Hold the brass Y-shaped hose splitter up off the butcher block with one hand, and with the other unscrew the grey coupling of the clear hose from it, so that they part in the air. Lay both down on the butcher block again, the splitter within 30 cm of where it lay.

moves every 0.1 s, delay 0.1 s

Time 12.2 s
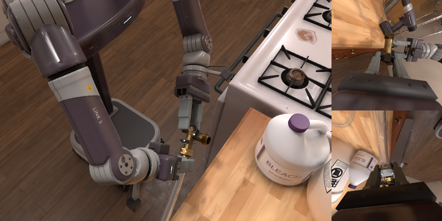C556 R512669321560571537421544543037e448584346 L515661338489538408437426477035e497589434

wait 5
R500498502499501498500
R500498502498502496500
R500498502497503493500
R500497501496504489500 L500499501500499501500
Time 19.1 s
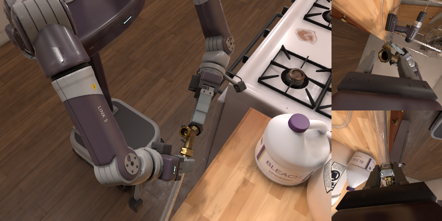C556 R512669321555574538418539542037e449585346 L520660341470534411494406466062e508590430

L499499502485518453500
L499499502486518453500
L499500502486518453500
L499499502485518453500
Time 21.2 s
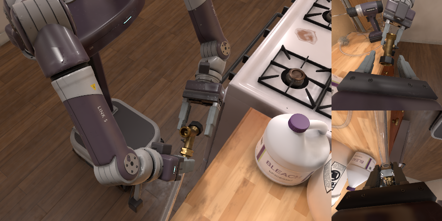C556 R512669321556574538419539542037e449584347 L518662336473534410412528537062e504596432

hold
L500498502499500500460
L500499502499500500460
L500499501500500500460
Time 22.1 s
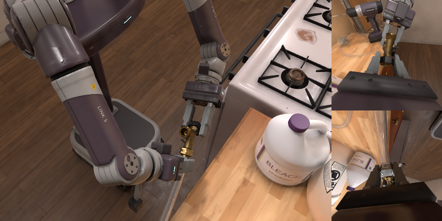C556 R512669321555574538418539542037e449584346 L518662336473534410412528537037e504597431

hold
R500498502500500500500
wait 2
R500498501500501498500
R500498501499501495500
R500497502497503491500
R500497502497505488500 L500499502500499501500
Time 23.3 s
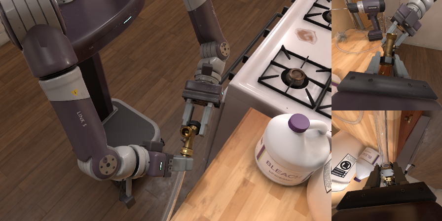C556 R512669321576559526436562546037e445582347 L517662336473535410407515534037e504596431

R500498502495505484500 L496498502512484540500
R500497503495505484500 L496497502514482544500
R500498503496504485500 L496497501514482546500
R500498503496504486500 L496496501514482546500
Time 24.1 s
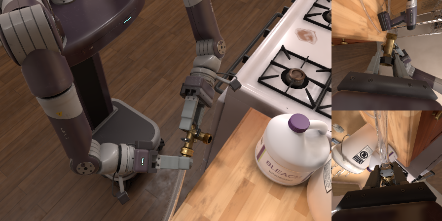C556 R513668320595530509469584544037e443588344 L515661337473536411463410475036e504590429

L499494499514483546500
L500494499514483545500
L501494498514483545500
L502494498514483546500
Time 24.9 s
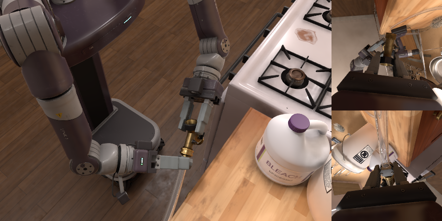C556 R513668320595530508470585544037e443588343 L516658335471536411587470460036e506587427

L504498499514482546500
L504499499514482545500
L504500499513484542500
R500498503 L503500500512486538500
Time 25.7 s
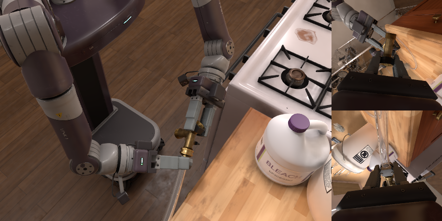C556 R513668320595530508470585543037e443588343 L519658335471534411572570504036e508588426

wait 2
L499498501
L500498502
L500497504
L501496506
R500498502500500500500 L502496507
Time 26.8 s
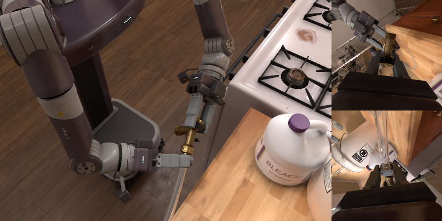C556 R513667321595529510469585543037e443588343 L519657337471534410571570504036e509586427

L504495508
hold
hold
hold
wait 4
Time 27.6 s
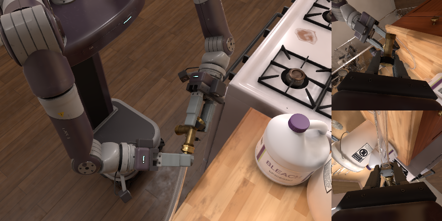C556 R513667322595529511470585544037e443588344 L519657337471534411571570504036e509586427

hold
hold
hold
hold
L504495507
hold
hold
hold
hold
hold
hold
hold
hold
hold
hold
hold
hold
hold
L504496507
hold
hold
L504495507
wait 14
L504495507
hold
hold
hold
hold
hold
hold
L504496508
hold
L504495507
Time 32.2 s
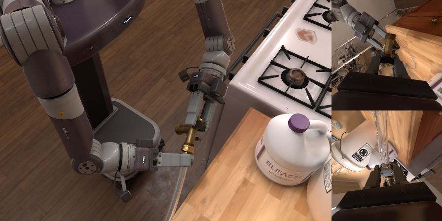C556 R513667322595529511470585543037e443588344 L519657338471534411571570503036e509586427

L504495507
R496501496
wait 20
L505495507
hold
hold
L504495507
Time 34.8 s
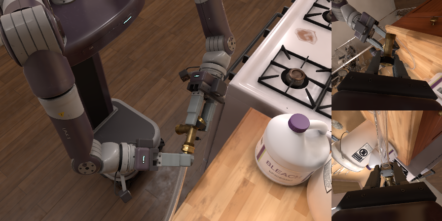C556 R513667322595529511470585543037e443588344 L520657338471534411571570503036e509586427

hold
hold
hold
hold
hold
L504495508
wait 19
L505495507
hold
hold
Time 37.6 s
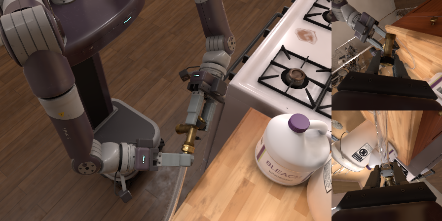C556 R513667322595529511470585543037e443588344 L520657338471534411571570503036e509586427

L504495508
hold
hold
hold
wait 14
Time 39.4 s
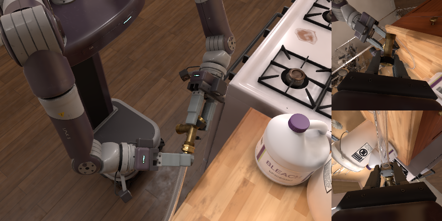C556 R513667322595529511470585544037e443588344 L520657338471534411571570503036e509586428

hold
hold
hold
L505495508
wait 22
L504495508
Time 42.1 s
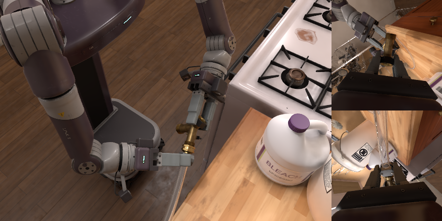C556 R513667322595529511470585544037e443588344 L520657338471534411571570503036e510586428

hold
hold
hold
hold
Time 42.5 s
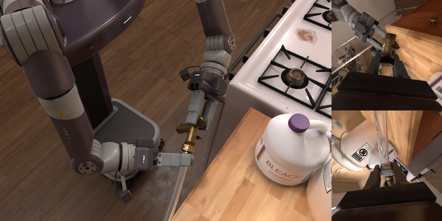C556 R513667322595529511470585544037e443588344 L520657339471534411571570503036e510586428

hold
hold
hold
hold
hold
L505495508
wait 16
L504495508
hold
hold
hold
hold
hold
L505495508
hold
hold
hold
hold
hold
hold
hold
hold
hold
hold
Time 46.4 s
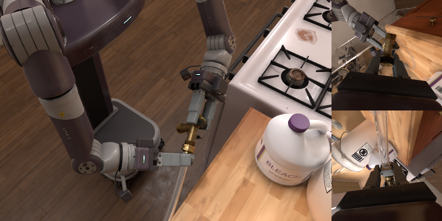C556 R514667322595528511470585544037e443588344 L520657339471534411571570503036e510586428

hold
hold
hold
hold
hold
L504495508
hold
hold
hold
hold
L505495508
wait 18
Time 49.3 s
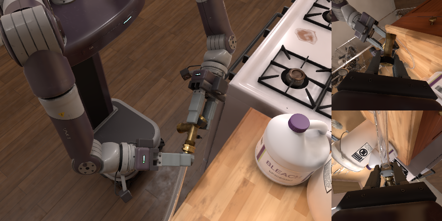C556 R514667322595528511470585544037e443588344 L520657339471534411571570503036e510586428

L504495508
hold
hold
hold
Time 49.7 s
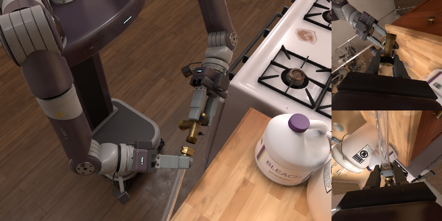C556 R513668320595530509469585544037e443588343 L522656341471534410571570504036e510585429

hold
hold
hold
hold
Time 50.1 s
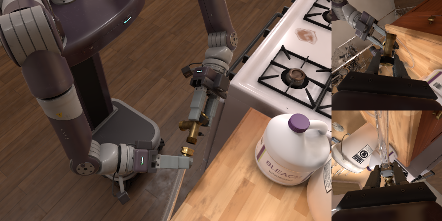C556 R513668320595530509469585544037e443588343 L522657341471534410571570504036e510585429

hold
R500498501500499501500 L502498501499501495500
R500499502501498504500 L505498501498503488500
R500499502502497508500 L510499501496506477500
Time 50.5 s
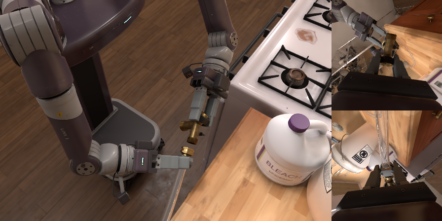C556 R513668320594531510468584544037e443588343 L522656341472535411575566502036e510585429

R499499502503496512500 L515500500494509466500
R499499501504494514500 L518502499494512459500
R499499501504494515500 L519503498495514456500
R499499501504494516500 L518505496496515455500
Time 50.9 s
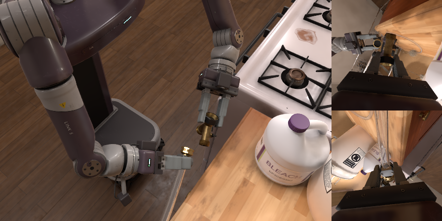C556 R513668321586547520450574545037e443584345 L529657340478542412597519485036e511585430

R499498502504494516500 L517507495496516454500
R499498501504494516500 L515509494497517455500
R500499501504494516500 L514509493498518455500
R503501501503495516500 L512510493499520455500
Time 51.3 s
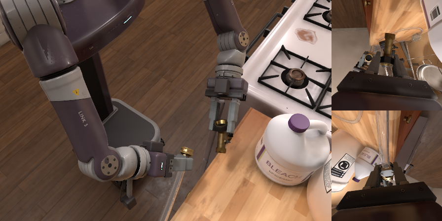C556 R512669321570564531429556543037e445582346 L536661337487550414581455462036e511587429

R506505499501497516500 L511512493500520456500
R513511495497502512500 L511512492500521456500
R520516492494507508500 L511511491501521456500
R523518492492509506500 L510512491502522457500
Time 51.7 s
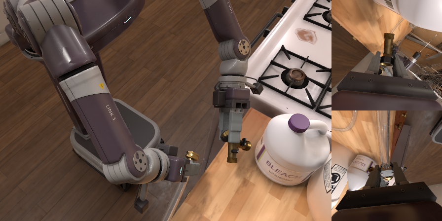C556 R516673319554578532418540542037e451586347 L542667333496556417522420444036e511592426

R524518491490510506500 L510512492503522457500
R524518491490510505500 L510512492504523457500
R523518491490509505500 L509511492505523457500
R522518491491509505500 L509512492505523458500
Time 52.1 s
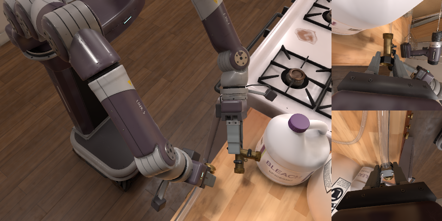C556 R526682315549586514421537548037e459591350 L546673328506561421452432444036e510599423

R521517492491509505500 L510512492506523459500
R516515495493507504500 L509514492506520464500
R510513497494505502500 L509514493504515472500
R505510498496504501500 L507512495502508483500
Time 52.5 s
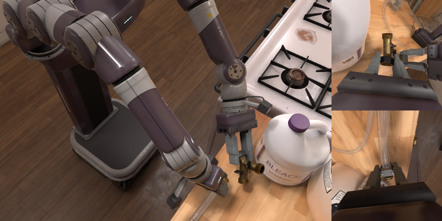C556 R534690311543590500423537552037e466598352 L551679324516562423410477462036e508608420

R502508500 L504509497
R500504500 L501504500499500499500
R500502501499500500500
R499500501 L499499502499500500500
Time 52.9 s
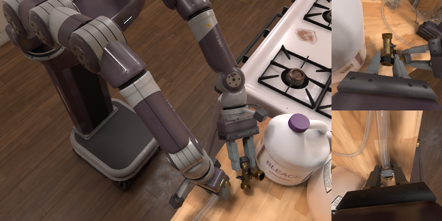C556 R535694310542591496424537554037e468602353 L553683322519561423407486466036e509614419

R499499502
hold
L500498502
R499499501500500500510
L498498502
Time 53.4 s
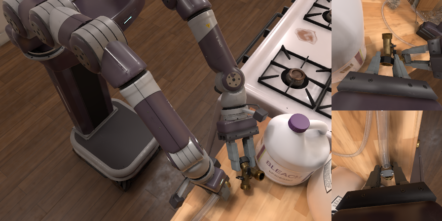C556 R535694310542591496424537554037e468602353 L553683322518561423407486466036e509615419

L497499501
L497502501
L498506501
L499509502
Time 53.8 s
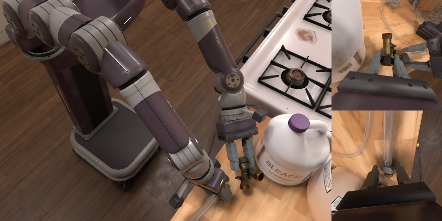C556 R535694310542591496424537554047e468602353 L552683322519561423407486466036e508615419

R500498502 L499509502
R499497502 L499509502499500499500
R498495502 L499510502
R496492502 L500509502500500496500
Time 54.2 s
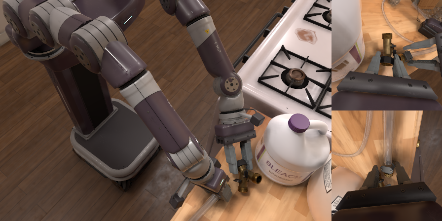C556 R535694310542591496424537554047e468601353 L552688322519561423407486466036e508619419

R494489502500500500508 L500509502502500493500
R491485502 L500508502503500492500
R489480503500500500505 L499506502502500493500
R483475505 L499503502501500495500
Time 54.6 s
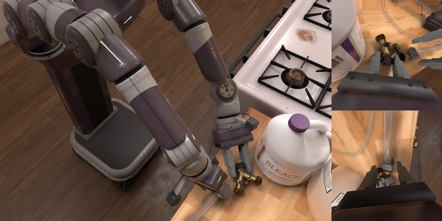C556 R532688311542591496424538554060e465594354 L552693322524561425406496466036e506624418

R477472507 L500502502501500497516
R469470509
R464470511
R463474512
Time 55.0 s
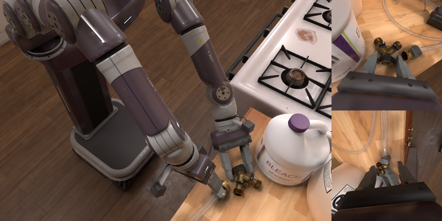C556 R523678313543590495425538554060e460583356 L552694322527561426406500466052e506625418

R465478511
R474485509
R483490507
hold
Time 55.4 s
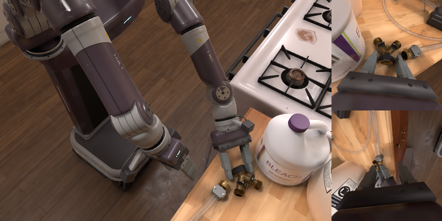C556 R510669316543590495425539554060e450571360 L552694322527561426406500466052e506625418

hold
R499499501500500501500
hold
hold
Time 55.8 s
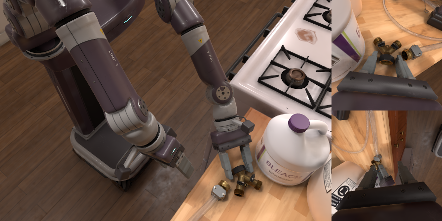C556 R508668317542591496425538554060e449569361 L552694322527561426406500466052e506625418

hold
hold
L499497503
L499496504
L498492506
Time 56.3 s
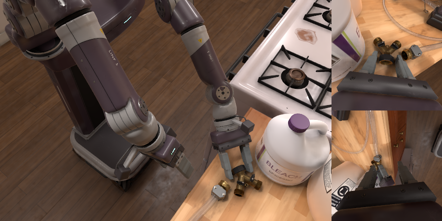C556 R508668317542591496424537554060e449569361 L552694322527561426406500466052e506625418

L497489508
L496484512
L495480515
L494473519503500501500
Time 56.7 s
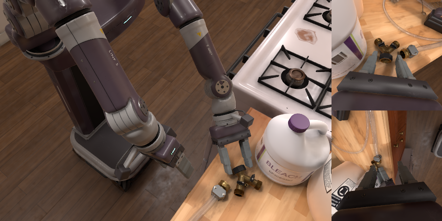C556 R508668317542591496424537554060e449569361 L551690325527561425406500466052e505620421

L493468523506500502500
L491465526508500503500
L490465527509500504500
L491466526510500504500
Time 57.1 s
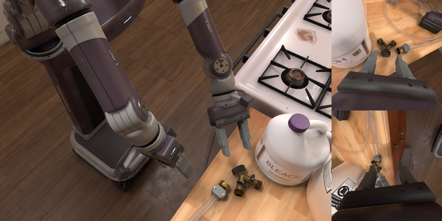C556 R508668317542591496424537554060e449569361 L548677334526566430406500466052e503601425

L492470524509500503500
L493478519507500503500
L495487513505500502500
L498494508
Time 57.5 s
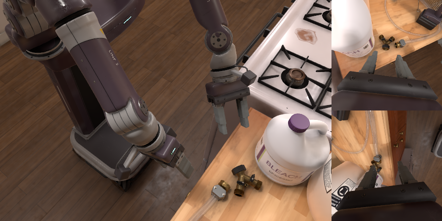C556 R508668317542591496424537554060e449569361 L545664342523575437406500466052e502580427

hold
hold
hold
hold
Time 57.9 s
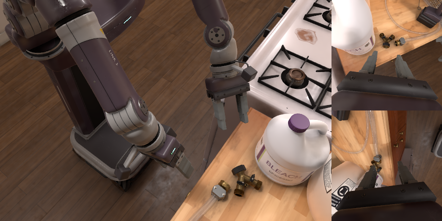C556 R508668317542591496424537554060e449569361 L545663344522576439406500466052e502578427

hold
L499499502
hold
hold
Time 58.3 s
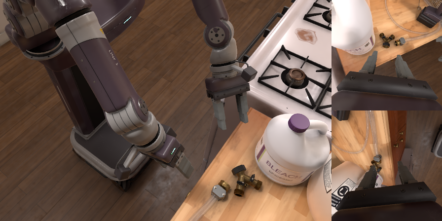C556 R508668317542591496424537554060e449569361 L545663344522576439406500466052e502578427

hold
hold
hold
hold
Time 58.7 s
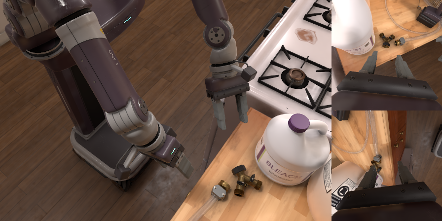C556 R508668317542591496424537554060e449569361 L544663344522576439406500466052e502578427

done
